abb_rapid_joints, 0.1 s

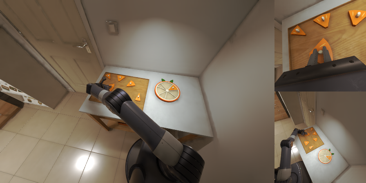R joints -73 78 34 130 -61 93, 404 631 30, 71 3 -70, 5 -100 1, 19. Torso joints 484. Base. Camera 7 184 699, 54 22 -81, 38 -92 0
MoveAbsJ [-73.4,78.3,33.9,129.8,-61.4,93.4], vmax, fine, tool0;
g_MoveTo 19.0;
Set_torso [484.1];
Set_base [0.0,0.0,0.0];

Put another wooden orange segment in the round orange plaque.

MoveAbsJ [-73.4,78.0,33.9,130.0,-61.7,92.9], vmax, fine, tool0;
g_MoveTo 0.2;
